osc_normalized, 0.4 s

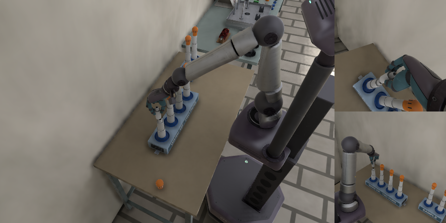R 457 296 1037, 0 1 -100, 83 56 1, 18, tips 14 27 124, 26 59 126, 6 62 125, -10 43 56, -22 41 51. Base. Camera -74 784 1884, 44 -47 -77, -77 -64 -6

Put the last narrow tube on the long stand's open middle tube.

[-0.004, -0.021, -0.036, -0.001, 0.008, -0.017, 0.92, 0.001, -0.055, 0.025, 0.000, 0.023, 0.006, 0.002, 0.024, 0.011, 0.000, 0.000, 0.000, 0.000, 0.000, 0.000, 0.000, 0.000, 0.000]
